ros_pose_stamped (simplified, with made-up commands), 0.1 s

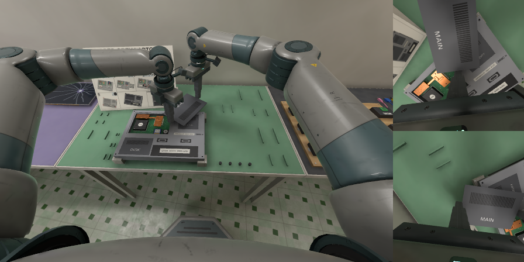R 737 12 82, 0 0 -100, -82 57 0, 0. L 567 131 77, -2 2 -100, -57 -82 0, 0. Base. Camera 133 3 550, 62 2 -79, 3 -100 0
right_pose: {position: {x: 0.7370, y: 0.0123, z: 0.0816}, orientation: {x: 0.462, y: -0.887, z: -0.001, w: 0.001}}
right_gripper: {position: 0.0000}
left_pose: {position: {x: 0.5673, y: 0.1311, z: 0.0773}, orientation: {x: -0.953, y: 0.301, z: 0.014, w: 0.007}}
left_gripper: {position: 0.0000}
base: {forward: 0.0000, left: 0.0000, turn_left: 0.000}

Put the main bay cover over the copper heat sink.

right_pose: {position: {x: 0.7048, y: 0.0783, z: 0.0815}, orientation: {x: 0.577, y: -0.817, z: -0.014, w: 0.010}}
right_gripper: {position: 0.0003}
left_pose: {position: {x: 0.5170, y: 0.1457, z: 0.0803}, orientation: {x: -0.985, y: 0.170, z: 0.019, w: 0.003}}
base: {forward: 0.0000, left: 0.0001, turn_left: 0.000}
